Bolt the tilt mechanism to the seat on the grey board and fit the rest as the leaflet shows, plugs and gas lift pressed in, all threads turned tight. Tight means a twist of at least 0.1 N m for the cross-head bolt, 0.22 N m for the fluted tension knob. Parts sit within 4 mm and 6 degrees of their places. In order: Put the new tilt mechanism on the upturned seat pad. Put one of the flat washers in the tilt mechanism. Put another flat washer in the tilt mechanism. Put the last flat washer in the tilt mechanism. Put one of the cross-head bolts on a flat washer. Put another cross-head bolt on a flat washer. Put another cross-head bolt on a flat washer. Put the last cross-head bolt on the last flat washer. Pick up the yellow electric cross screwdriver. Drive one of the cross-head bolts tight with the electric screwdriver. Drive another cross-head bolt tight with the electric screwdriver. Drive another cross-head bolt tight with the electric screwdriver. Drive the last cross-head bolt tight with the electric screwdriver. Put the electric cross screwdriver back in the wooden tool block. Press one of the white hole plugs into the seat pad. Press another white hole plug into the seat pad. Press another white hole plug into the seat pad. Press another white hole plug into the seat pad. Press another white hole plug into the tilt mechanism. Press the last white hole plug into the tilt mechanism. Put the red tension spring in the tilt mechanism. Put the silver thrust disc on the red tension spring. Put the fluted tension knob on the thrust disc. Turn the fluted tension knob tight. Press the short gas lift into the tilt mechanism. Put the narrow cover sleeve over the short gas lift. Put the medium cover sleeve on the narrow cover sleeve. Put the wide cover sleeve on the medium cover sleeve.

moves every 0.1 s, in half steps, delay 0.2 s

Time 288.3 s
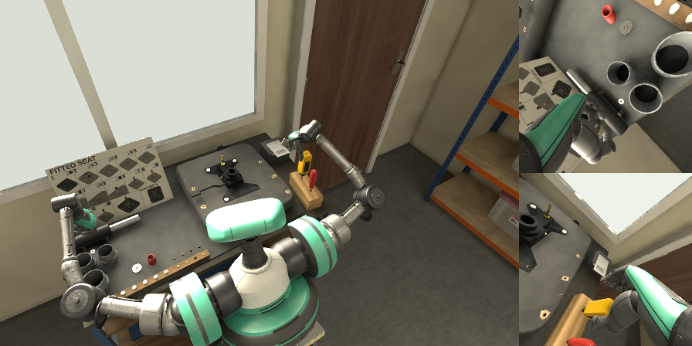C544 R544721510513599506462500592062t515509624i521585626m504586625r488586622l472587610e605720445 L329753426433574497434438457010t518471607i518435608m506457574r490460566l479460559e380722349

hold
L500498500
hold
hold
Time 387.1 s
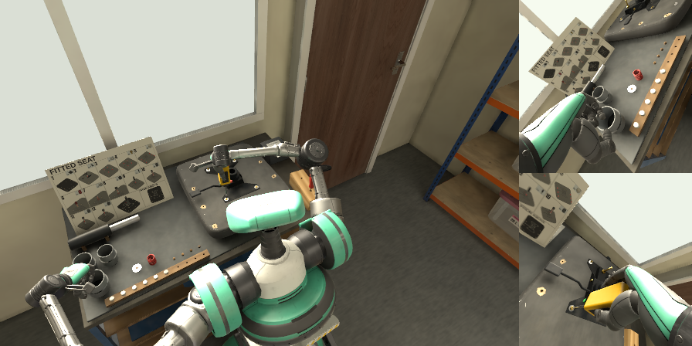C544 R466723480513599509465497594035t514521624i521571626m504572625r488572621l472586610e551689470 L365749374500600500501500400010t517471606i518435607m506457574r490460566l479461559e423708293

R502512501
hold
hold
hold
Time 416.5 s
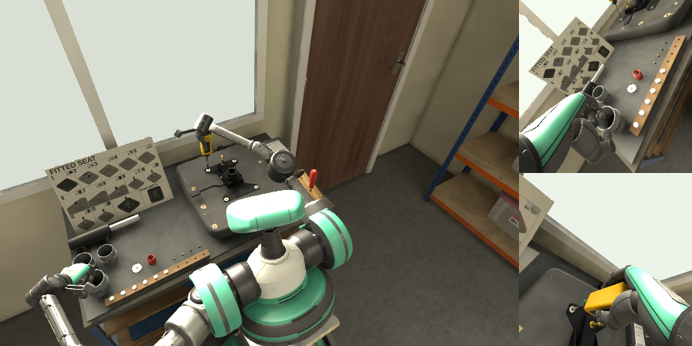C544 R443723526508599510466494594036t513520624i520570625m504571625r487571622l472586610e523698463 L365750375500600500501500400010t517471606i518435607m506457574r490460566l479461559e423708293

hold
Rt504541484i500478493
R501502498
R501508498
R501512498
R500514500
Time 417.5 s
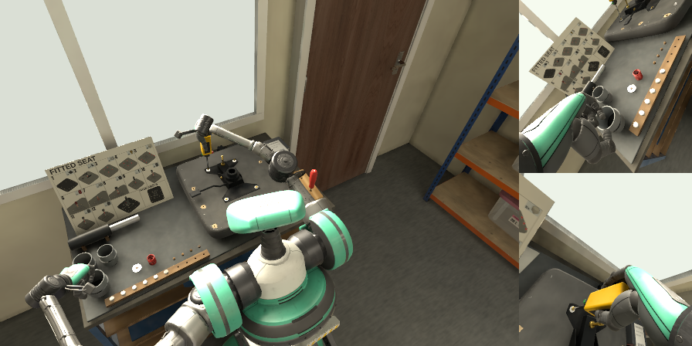C544 R443723525507599510466493594035t513520624i521570625m504571625r488571622l472586610e524698464 L365750374500600500501500400010t517471606i518435607m506457574r490460566l479461559e423708293

R501514503
hold
R499514502
R499514502498502499500
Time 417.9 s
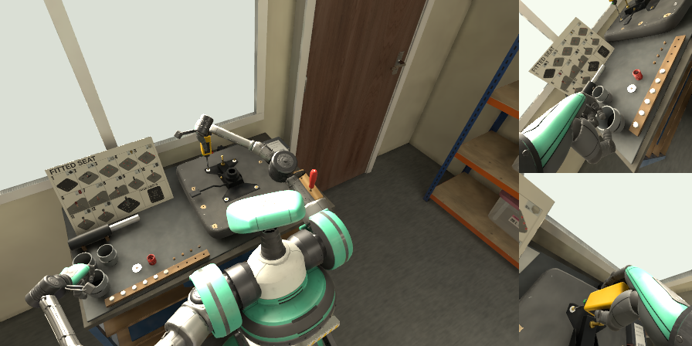C544 R443723525507599510466493594036t514520624i521570625m504571625r488571622l472586610e524698464 L365750374500600500501500400010t517471606i518435607m506457574r490460566l479461559e423708293

hold
hold
hold
hold
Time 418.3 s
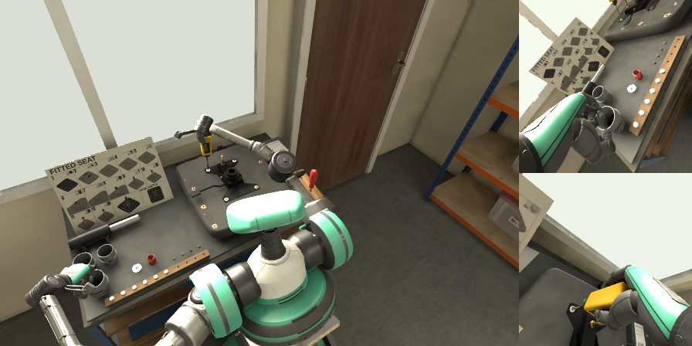C544 R443723525507599510467493594036t514520624i521570625m504571625r488571622l472586610e524698464 L365750374500600500501500400010t517471606i518435607m506457574r490460566l479461559e423708293

R499514502
hold
R499514502
hold
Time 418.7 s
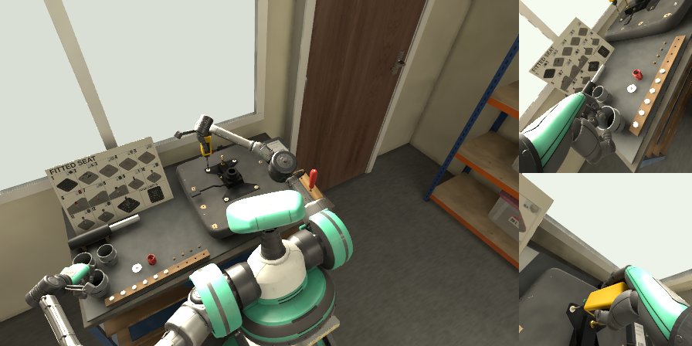C544 R443723525507599510467493594036t514520624i521570625m504571625r488571622l472586610e524698464 L365750374500600500501500400010t517471606i518435607m506457574r490460566l479461559e423708293

R499514502
hold
R499514502498502499500
hold
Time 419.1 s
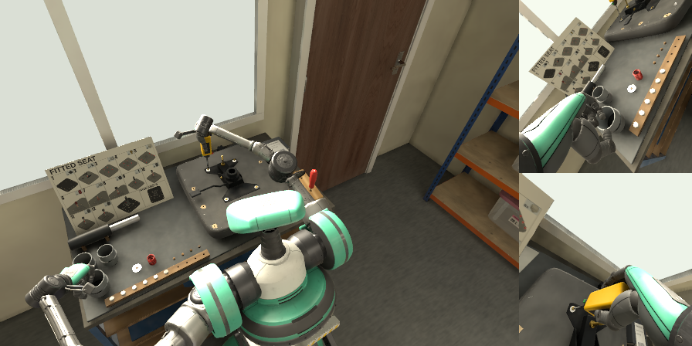C544 R443724525507599510467493594036t514520624i521570625m504571625r488571622l472586610e524698464 L365750374500600500501500400010t517471606i518435607m506457574r490460566l479461559e423708293

R499514502
R499516502
hold
R499514502
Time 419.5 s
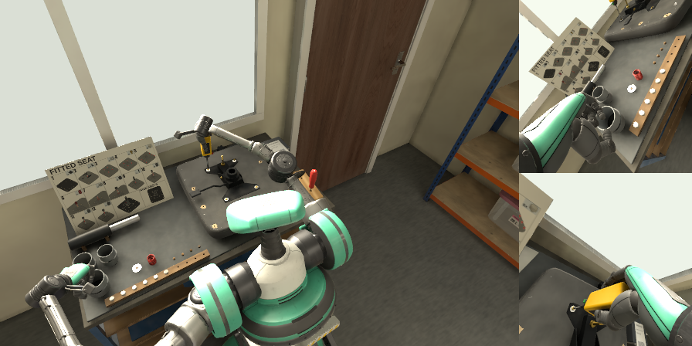C544 R443724525507599510467493594036t514520624i521570625m504571625r488571622l472586610e524698464 L365750374500600500501500400010t517471606i518435607m506457574r490460566l479461559e423708293

hold
R499514502
hold
hold
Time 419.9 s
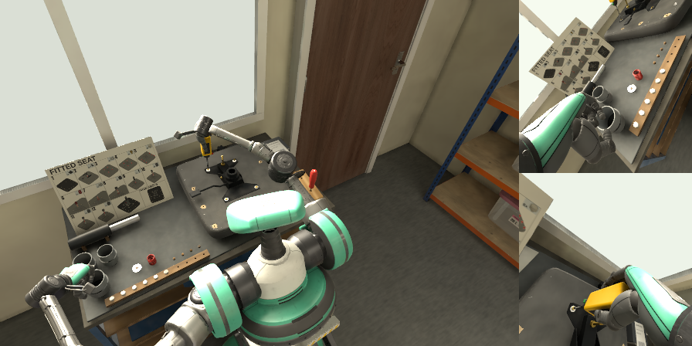C544 R443724525507599510467493594036t514520624i521570625m504571625r488571622l472586610e524698464 L365750374500600500501500400010t517471606i518435607m506457574r490460566l479461559e423708293

R499516502t505541484r500494498
hold
R501514503498502499500
R501514503
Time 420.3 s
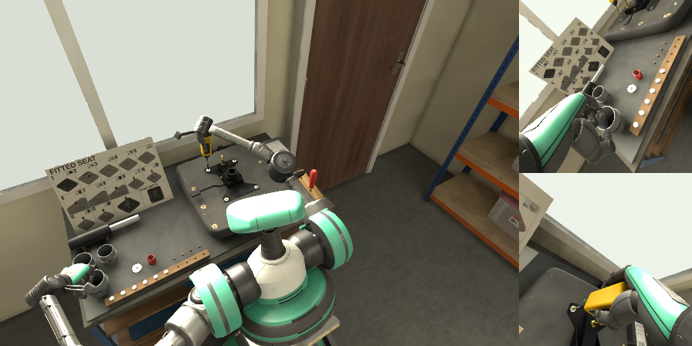C544 R443724525507599510467493594035t515520624i521570625m504571625r487570621l472586610e524698464 L365750374500600500501500400010t517471606i518435607m506457574r490460566l479461559e423708293

hold
R499514502
hold
R501516503
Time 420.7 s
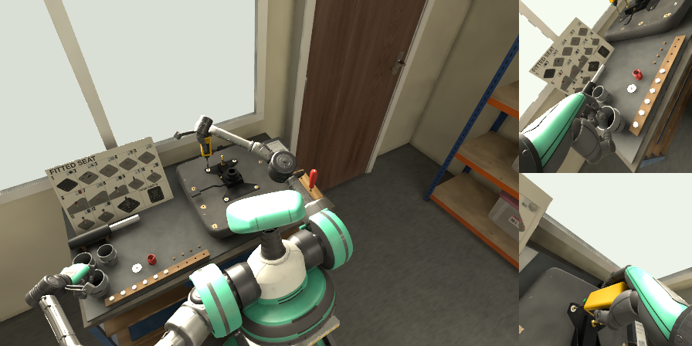C544 R443724525507599510468493595036t515520624i521570625m504571625r487571621l472586610e524699464 L365750374500600500501500400010t517471606i518435607m506457574r490460566l479461559e423708293

R504514505t512542484i499481494r501494499
Rt519543485i499484495
R501498503500500500500
Rt520543484
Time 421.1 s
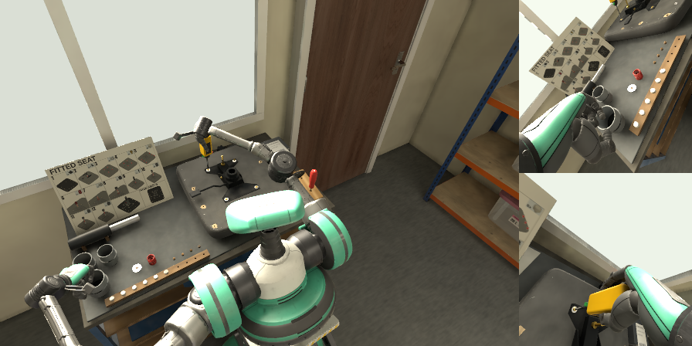C544 R442725525507599510466492594035t504519623i522567624m505572625r487574621l472586610e524699464 L365750374500600500501500400010t517471606i518435607m506457574r490460566l479461559e423708293

hold
Rt520544483
hold
R501500498500500500500t521544483
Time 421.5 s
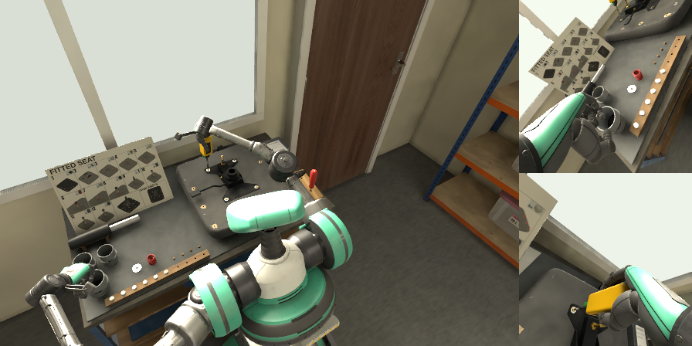C544 R443724525507599511465492593035t506519624i522567625m505572625r488574621l472586610e524698464 L365750375500600500501500400010t517471606i518435607m506457574r490460566l479461559e423708293

R502500496500486500500
R503498495501474498500t522544482i498483494r500493498
R501498494499470497500
R501498494501470498500t518543482i498479493m499486496
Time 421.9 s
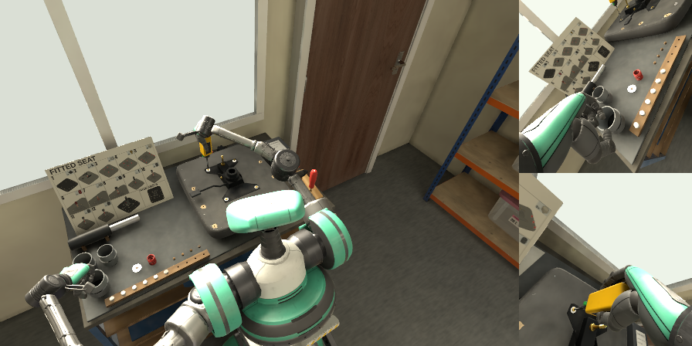C544 R443724525506599512454492588036t512520624i522569625m505572625r487573621l472586610e529699467 L365750375500600500501500400010t517471606i518435607m506457574r490460566l479461559e423708293

R499498493501472498500t514542483
R500496496501476498500
R500496496500480500500t508541484i498475492r500496500
R502494496500484500500
